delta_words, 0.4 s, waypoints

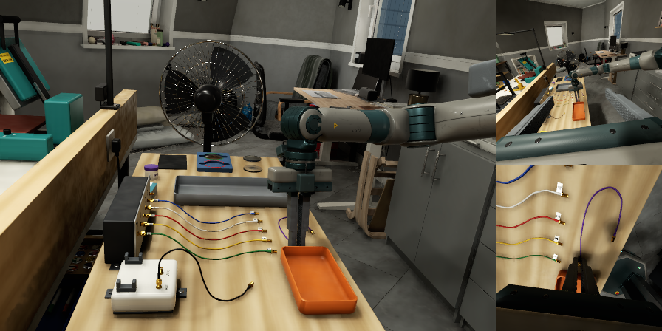R 137 426 775, 4 98 -19, 98 0 22, 8. L 246 18 314, -13 28 95, 99 -2 15, 128. Camera 442, 2 31 95, 100 -8 0

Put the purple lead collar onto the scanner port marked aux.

R left 12 up 113 near 2 tipaway 0 close 8 L right 0 tipaway 0
